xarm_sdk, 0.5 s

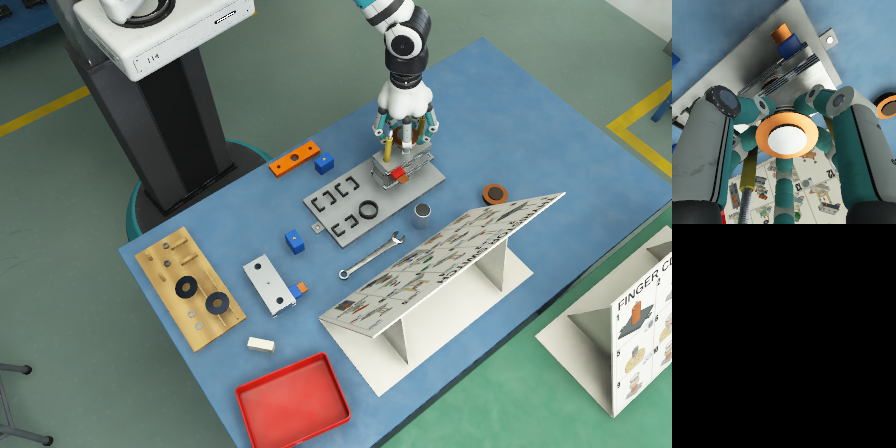R 605 253 143, 12 -1 -99, 99 -10 12, 46, tips 0 -26 146, 27 -9 146, 20 27 146, -20 28 146, -28 -9 146. Base. Camera 1035 -326 1025, -36 33 -87, 67 74 0
arm.set_servo_cartesian([605.4, 252.8, 142.7, 172.9, 0.1, 84.4])
arm.set_gripper_position(249)
arm.move_thumb(0.0, -26.2, 145.8)
arm.move_index(27.2, -9.0, 146.3)
arm.move_middle(20.1, 26.7, 146.4)
arm.move_ring(-19.6, 27.8, 145.8)
arm.move_little(-27.5, -8.9, 146.5)
base.move(0.0, 0.0, 0.0)

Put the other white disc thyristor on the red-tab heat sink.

arm.set_servo_cartesian([606.2, 250.8, 137.6, 172.8, 0.0, 84.5])
arm.set_gripper_position(169)
arm.move_thumb(0.0, -12.0, 138.7)
arm.move_index(5.1, -0.9, 134.7)
arm.move_middle(5.7, 5.9, 135.3)
arm.move_ring(-6.8, 9.4, 136.2)
arm.move_little(-5.6, -0.6, 135.5)
base.move(0.3, 0.2, 0.0)
